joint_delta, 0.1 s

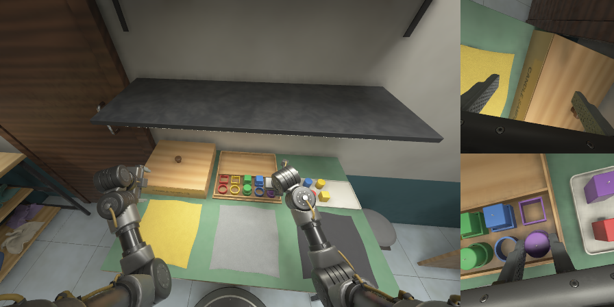R joints 15 4 -14 100 -14 -90 33, 563 -195 844, 41 -3 -91, -8 -100 0, 35. L joints 16 -8 28 112 -11 -97 -108, 540 355 902, 48 0 -88, 88 0 48, 110. Torso joints 817. Base. Head 0 46. Camera 131 0 1515, 70 0 -72, 0 -100 0

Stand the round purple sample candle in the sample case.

R498506492489503516506496 B500500500 E500500
